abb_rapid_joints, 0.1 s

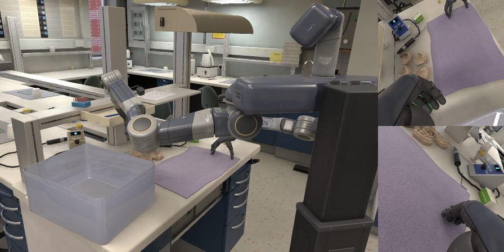R joints -7 65 -63 27 74 -44 -30, 657 77 17, 1 2 -100, 62 79 2, 96, tips 15 -9 123, 21 106 124, 4 106 126, -13 107 122, -28 104 102. L joints 81 83 -60 61 89 -105 -47, 388 549 243, -32 3 -95, -81 51 29, 39, tips 15 -20 124, 21 -74 125, 4 -74 126, -13 -75 122, -27 -76 109. Torso joints 630. Camera -704 531 650, 93 -18 -31, -18 -98 3
T_ROB_R: MoveAbsJ [-6.9,65.5,-63.4,26.9,74.1,-44.4,-29.6], vmax, fine, tool0;
T_ROB_R: g_MoveTo 96.0;
T_ROB_R: Set_thumb [15.1,-8.9,123.0];
T_ROB_R: Set_index [21.1,105.7,124.2];
T_ROB_R: Set_middle [3.9,105.9,125.6];
T_ROB_R: Set_ring [-12.5,106.7,121.6];
T_ROB_R: Set_little [-28.1,104.4,102.2];
T_ROB_L: MoveAbsJ [80.5,83.0,-60.2,60.6,89.2,-105.4,-47.4], vmax, fine, tool0;
T_ROB_L: g_MoveTo 39.2;
T_ROB_L: Set_thumb [14.8,-19.7,124.4];
T_ROB_L: Set_index [21.0,-74.0,125.0];
T_ROB_L: Set_middle [4.2,-73.9,125.5];
T_ROB_L: Set_ring [-12.5,-74.6,121.8];
T_ROB_L: Set_little [-27.5,-76.5,109.2];
Set_torso [630.0];

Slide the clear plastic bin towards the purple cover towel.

T_ROB_R: MoveAbsJ [-7.0,65.3,-63.3,26.5,74.2,-44.3,-30.1], vmax, fine, tool0;
T_ROB_R: Set_thumb [13.9,-8.1,123.3];
T_ROB_R: Set_middle [2.9,105.9,125.6];
T_ROB_L: MoveAbsJ [79.9,81.1,-61.9,57.4,88.1,-106.1,-55.5], vmax, fine, tool0;
T_ROB_L: g_MoveTo 39.1;
T_ROB_L: Set_thumb [15.0,-19.6,124.7];
T_ROB_L: Set_index [20.9,-73.9,124.6];
T_ROB_L: Set_middle [4.1,-73.8,125.6];
T_ROB_L: Set_ring [-12.6,-74.4,121.8];
T_ROB_L: Set_little [-27.4,-76.3,109.2];
